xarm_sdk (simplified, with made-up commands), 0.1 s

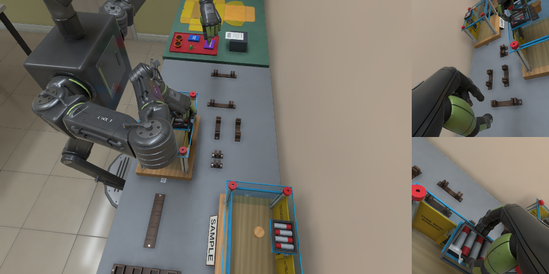R 329 -43 231, 0 0 -100, 100 5 0, 46, tips 15 16 124, 23 76 125, 6 77 125, -9 40 66, -21 39 60. L 391 333 313, 4 -8 -100, -42 90 -9, 13, tips 16 -27 124, 15 -66 125, 6 -43 74, -10 -40 66, -22 -39 59. Base. Camera 457 -569 892, -3 55 -83, 100 10 3
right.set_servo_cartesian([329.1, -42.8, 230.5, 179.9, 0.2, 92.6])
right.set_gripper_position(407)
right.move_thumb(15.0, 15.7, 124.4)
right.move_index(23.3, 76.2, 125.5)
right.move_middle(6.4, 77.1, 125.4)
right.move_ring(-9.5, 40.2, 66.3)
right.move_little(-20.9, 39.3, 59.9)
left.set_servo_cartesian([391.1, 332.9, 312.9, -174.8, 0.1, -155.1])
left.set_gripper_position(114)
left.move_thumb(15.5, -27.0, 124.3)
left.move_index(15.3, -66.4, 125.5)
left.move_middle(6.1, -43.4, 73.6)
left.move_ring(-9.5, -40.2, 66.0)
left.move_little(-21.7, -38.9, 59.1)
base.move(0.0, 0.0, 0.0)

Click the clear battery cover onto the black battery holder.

right.set_servo_cartesian([329.3, -43.0, 225.7, 179.8, 0.2, 92.5])
right.set_gripper_position(275)
right.move_thumb(16.8, 21.2, 123.8)
right.move_index(23.4, 76.8, 125.5)
right.move_middle(6.5, 75.9, 125.5)
right.move_ring(-9.5, 39.8, 65.7)
right.move_little(-20.6, 39.0, 59.2)
left.set_servo_cartesian([391.4, 333.1, 312.7, -174.9, 0.0, -155.1])
left.move_thumb(15.4, -27.3, 124.2)
left.move_index(14.7, -65.8, 125.3)
left.move_middle(6.0, -43.5, 73.9)
left.move_little(-21.6, -38.9, 59.2)
base.move(-0.1, 0.0, 0.0)
